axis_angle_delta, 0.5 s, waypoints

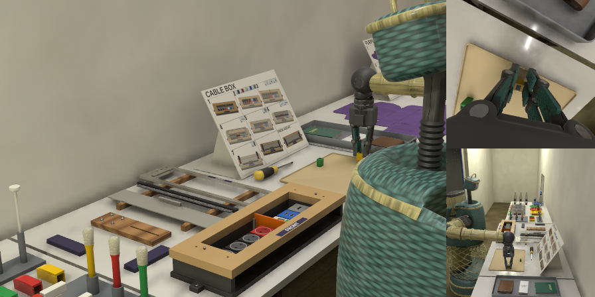R 731 -606 44, -1 0 -100, -92 -40 1, 18. Base. Camera -621 964 698, 77 -57 -30, -60 -80 -2

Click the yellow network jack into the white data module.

position: -2.5 6.0 5.1; rotation: 0.92 0.39 -0.05 0.4; gripper: 0.0
base: 0.1 0.0 0.0
